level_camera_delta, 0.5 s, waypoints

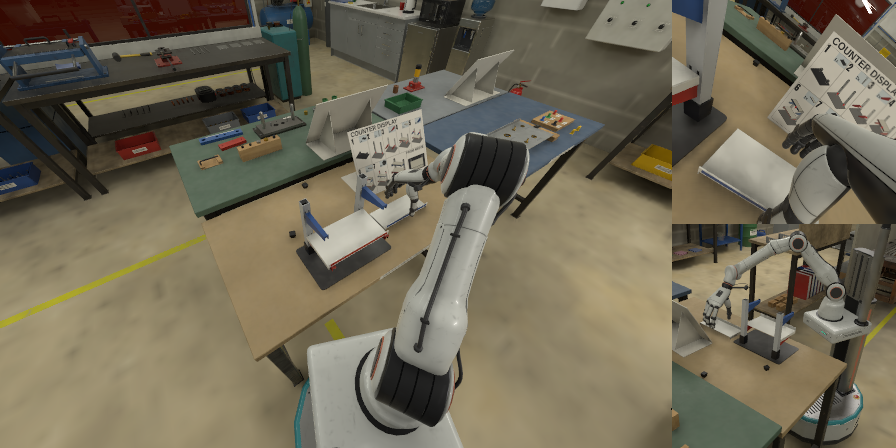R 273 701 719, 1 100 -3, -56 2 83, 116, tips 21 -2 177, 30 135 178, 6 135 178, -18 136 173, -40 137 151. Base. Head -11 49. Camera 756, 0 76 65, 100 0 0

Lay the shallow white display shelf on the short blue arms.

R500537501501500500501t500500500i500500500m500500500r500500500l500500500 B500500500
